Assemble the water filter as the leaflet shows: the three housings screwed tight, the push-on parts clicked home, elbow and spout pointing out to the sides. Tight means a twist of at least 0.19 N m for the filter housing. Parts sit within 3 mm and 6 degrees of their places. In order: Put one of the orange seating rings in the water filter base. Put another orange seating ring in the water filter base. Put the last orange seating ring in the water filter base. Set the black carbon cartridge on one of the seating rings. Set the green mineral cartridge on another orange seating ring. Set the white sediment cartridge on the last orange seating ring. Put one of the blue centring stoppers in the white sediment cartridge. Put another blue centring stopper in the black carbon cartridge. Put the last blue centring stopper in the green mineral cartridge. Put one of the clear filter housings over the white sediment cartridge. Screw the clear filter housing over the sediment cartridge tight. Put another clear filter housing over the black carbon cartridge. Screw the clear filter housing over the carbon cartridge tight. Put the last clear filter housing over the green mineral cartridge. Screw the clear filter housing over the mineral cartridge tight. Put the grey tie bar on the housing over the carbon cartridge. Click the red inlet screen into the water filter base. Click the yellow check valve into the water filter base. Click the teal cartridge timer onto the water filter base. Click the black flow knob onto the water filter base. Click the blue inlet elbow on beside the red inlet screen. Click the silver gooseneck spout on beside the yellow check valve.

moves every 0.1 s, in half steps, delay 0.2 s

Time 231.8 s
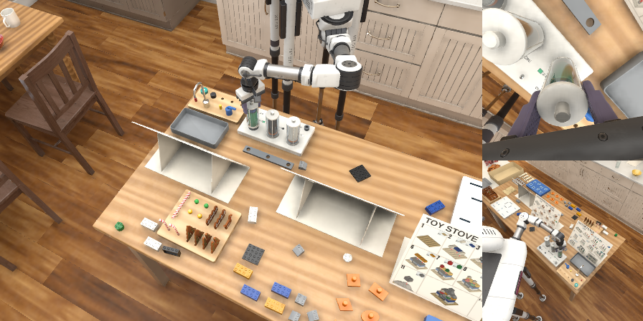C556 R488819529500600501415500447055e576756506

R501516504
R499520502
R500518500
hold
R500504500499500502500
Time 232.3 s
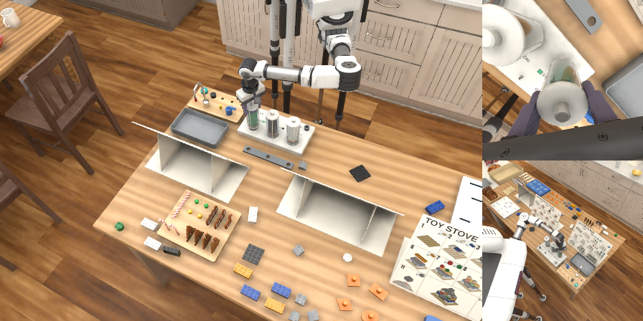C556 R488823529500600501415500447055e575758506

hold
hold
R501502498500546500500
R501504498500592500500
R502504499500616500500
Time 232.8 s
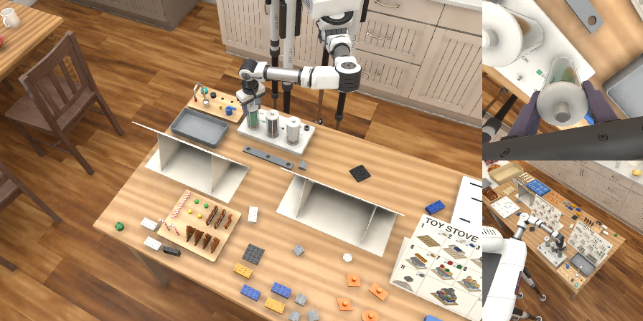C556 R488823529500600501414500449055e575758506

R502504499499618502500
R502504499499618502500
R502504499499618502500e502532494
R502504499499618502500
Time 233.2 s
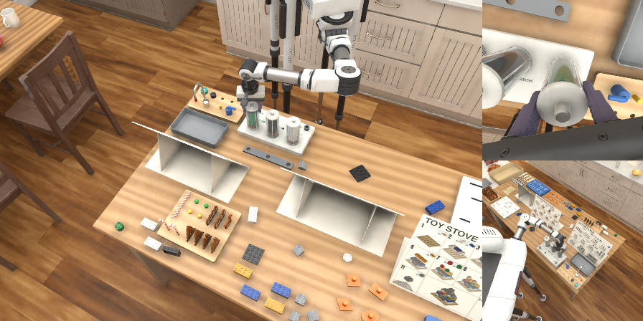C556 R488823529500600500404500526055e575763505

R501504498499618502500
R501504498499618502500
R501504498501618502500
R501504498501618502500
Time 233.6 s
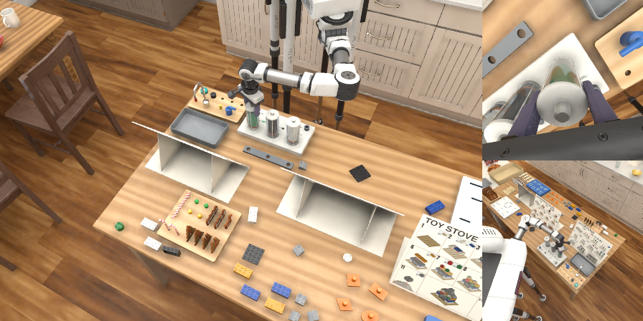C556 R489823529500600500446500584055e575767504

R501504498501618502500
R501504498501618502500
R501504498501618502500
R501504498501618502500
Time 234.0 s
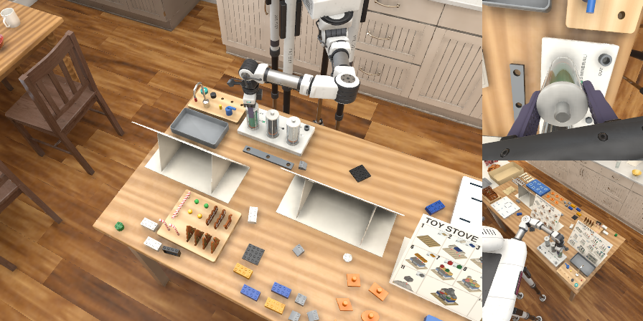C556 R489823529500600500525500597055e575770504

R501504498502618501500e503526497
R501504498500616500500
R501504498500616500500
R501504498500618500500
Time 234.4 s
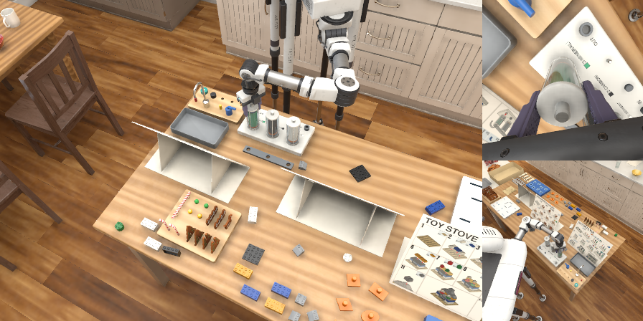C556 R488824529499600500593501537055e575775503

R501504498499618502500
R501504498499618502500
R501504498499618502500
R501504498499618502500e496520501
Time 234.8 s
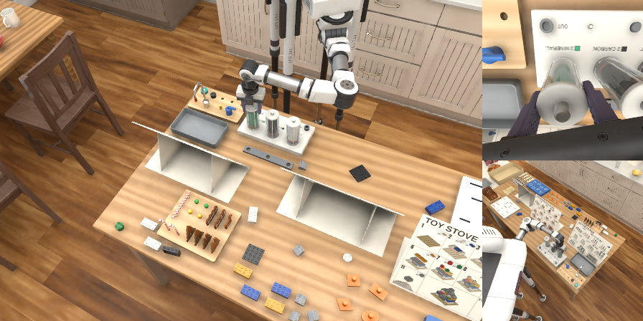C556 R488824529499600500594501466055e574776503

R501504498501618502500
R501504498501618502500
R500504500501610502500
R501504498501572502500
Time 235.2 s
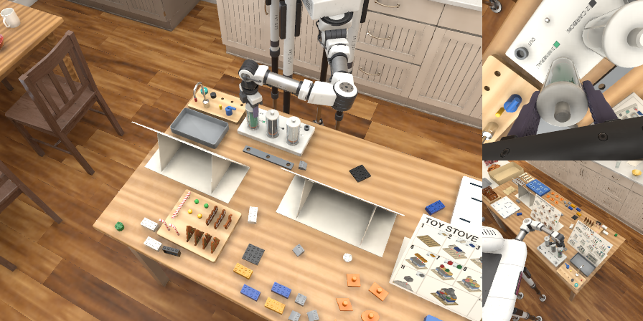C556 R488824529499600500528501404055e574779503

hold
R501504498502506501500
hold
hold
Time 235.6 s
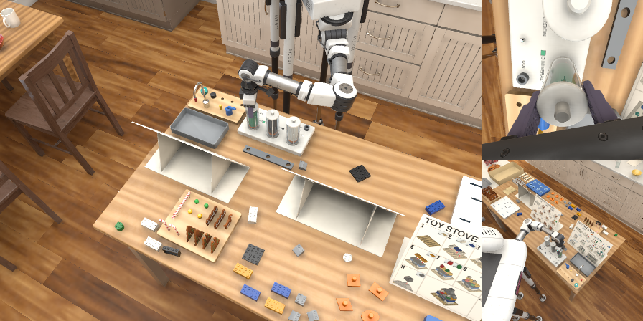C556 R488824529499600500487500401055e573780503

R501502498502498501510
hold
R502502499502498501500
R502502501502490501500
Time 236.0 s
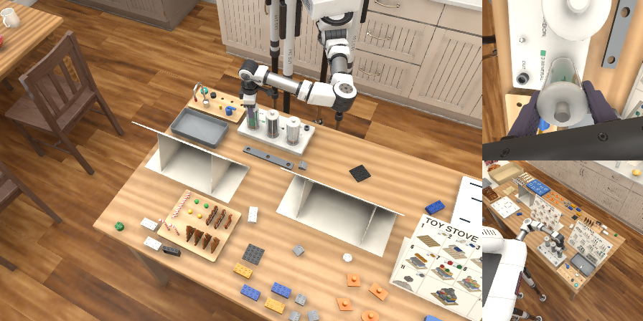C556 R488824529499600500487500401055e573780503

R500500500500454500500
R500500500500414500500
R500500500500392500500e504494499
R500500500500388500500
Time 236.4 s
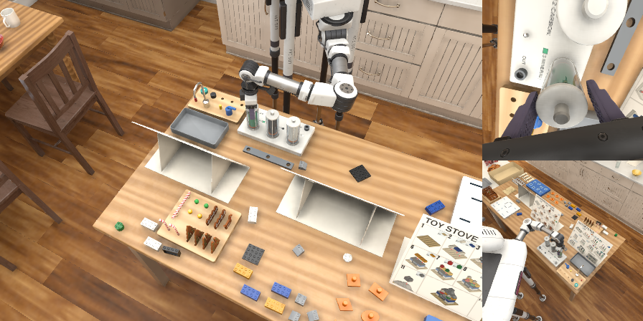C556 R488824529499600501518501402065e574779503

R500500500500388500500
R500500500502388499500
R501498498502388499500
R501500498500388500500e502494501
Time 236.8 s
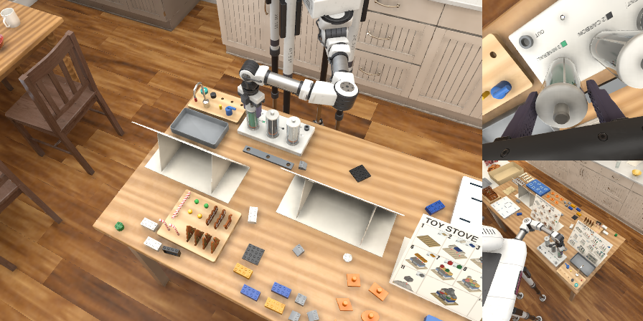C556 R488824529499600501583501444065e575777503

R502500501500388500500
R502500501500388500500
R502500501501388498500
R502500501501388498500
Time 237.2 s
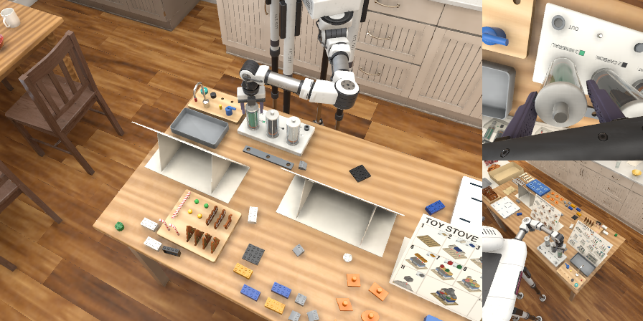C556 R489824529499600500599501511065e575776503

R500500500500388500500e502490501
R500500500500388500500
R500500500500388500500
R500500500500388500500
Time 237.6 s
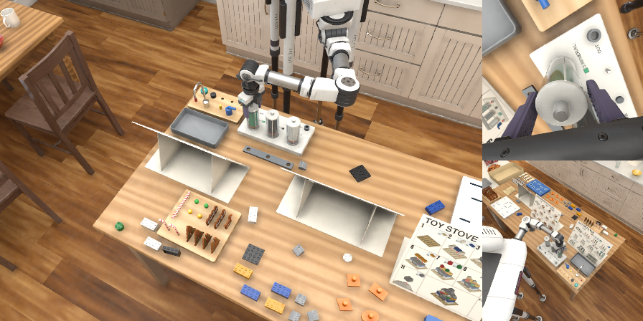C556 R489824529499600500553500585065e575772503

R499500502500388500500
R499500502500388500500e499488502
R500500500500388500500
R500500500500388500500
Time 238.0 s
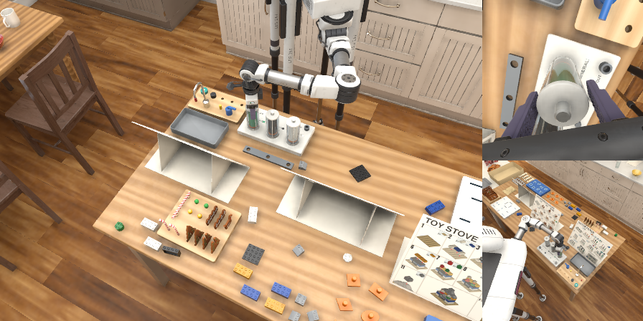C556 R489824529499600500486500599065e576769504

R500498500500388500500
R499500502502394501481
R500500500502430501500
R500500500500472500500
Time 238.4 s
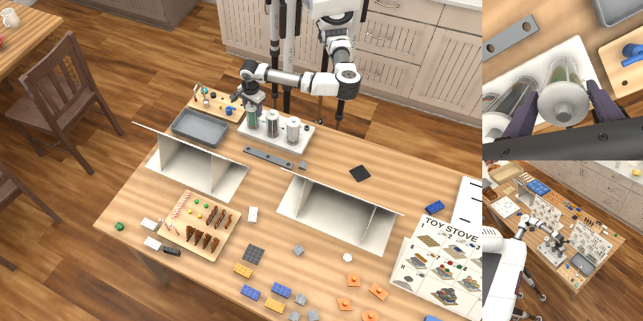C556 R489824529499600500419499559065e576766504

R500500500501494498500
R502500499501506498500
R502500499498544499500
R502500499498586499500e499522496
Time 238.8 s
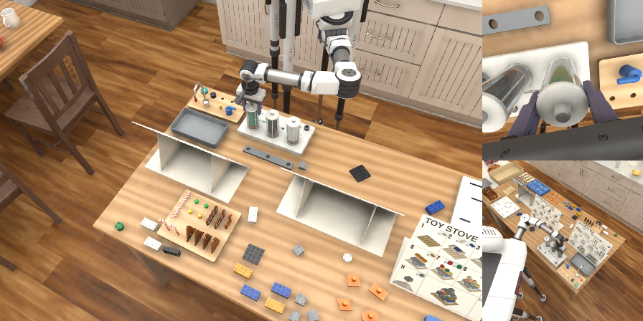C556 R488824529499600501409499541056e576764504

R502500499500610500500
R502500499500616500500
R502500499500616500500
R502500499499616502500
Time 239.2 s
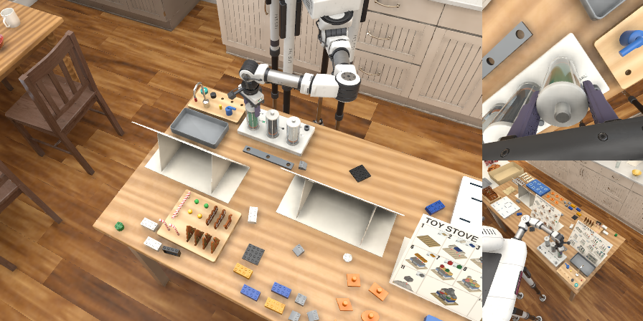C556 R489824529499600501446499584055e576768504

R502500499499616502500
R502500499499616502500
R501500498499616502500
R501500498499616502500
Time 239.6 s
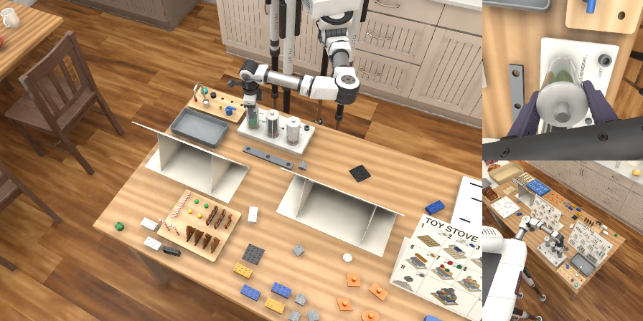C556 R489824529500600501534500594055e575771503

R501500498499616502500e501522498
R501500498499616502500
R501500498499616502500
R501500498501616502500
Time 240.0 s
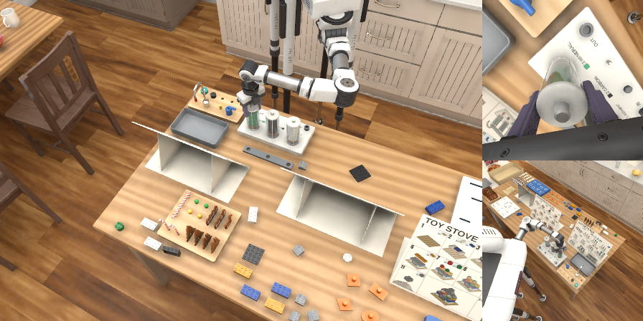C556 R489824529500600500592500539055e575775503

R500500500501616502500
R500500500501616502500
R500500500501616502500
R500500500501616502500
